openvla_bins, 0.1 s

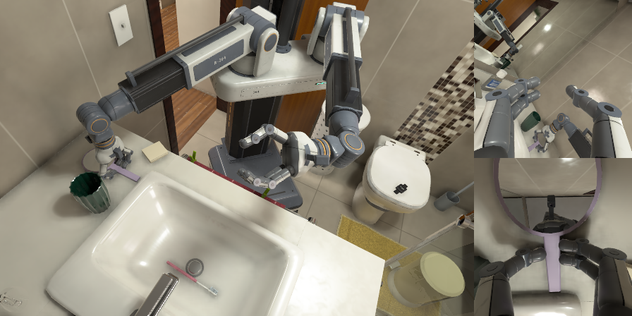R -391 40 909, -8 58 81, 44 -71 55, 16, tips 0 -18 128, 12 16 130, -12 16 130. L 20 1 517, -90 8 -42, -2 -99 -14, 39, tips 0 29 145, 12 -28 146, -12 -28 146. Camera 1662, 9 -60 -80

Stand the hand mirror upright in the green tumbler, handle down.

128 127 126 128 128 128 3 128 128 128 128 128 128 128 128 128 128 128 128 128 128 128 81 128 128 128 128 128 128 128 128 128
